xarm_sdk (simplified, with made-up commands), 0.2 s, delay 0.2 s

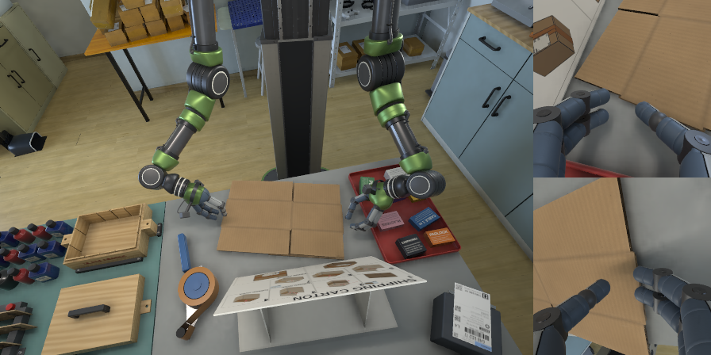R 446 -254 838, 7 45 -89, -12 -88 -45, 24, tips 0 -21 146, 12 20 146, -12 20 146. L 456 184 829, 39 -62 -68, -91 -34 -21, 26, tips 0 22 146, 12 -21 147, -12 -21 147. Base. Camera 877 29 1611, -60 -14 -79, -9 99 -11
right.set_servo_cartesian([446.3, -254.5, 838.0, -153.1, -0.3, -8.0])
right.set_gripper_position(159)
right.move_thumb(0.0, -21.0, 145.6)
right.move_index(11.5, 19.7, 146.5)
right.move_middle(-11.5, 19.7, 146.5)
left.set_servo_cartesian([455.7, 184.4, 829.1, -162.6, -44.7, -81.8])
left.set_gripper_position(174)
left.move_thumb(0.0, 22.2, 145.7)
left.move_index(11.5, -20.7, 146.6)
left.move_middle(-11.5, -20.7, 146.6)
base.move(0.0, 0.0, 0.0)

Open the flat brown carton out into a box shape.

right.set_servo_cartesian([446.9, -254.2, 827.0, -153.1, -0.3, -8.0])
right.set_gripper_position(163)
right.move_thumb(0.0, -21.3, 145.7)
right.move_index(11.5, 20.1, 146.7)
right.move_middle(-11.5, 20.1, 146.7)
left.set_servo_cartesian([455.6, 183.3, 819.1, -162.6, -44.7, -81.8])
left.set_gripper_position(177)
left.move_thumb(0.0, 22.4, 145.8)
left.move_index(11.5, -21.1, 146.7)
left.move_middle(-11.5, -21.1, 146.7)
base.move(-0.2, 0.0, 0.0)
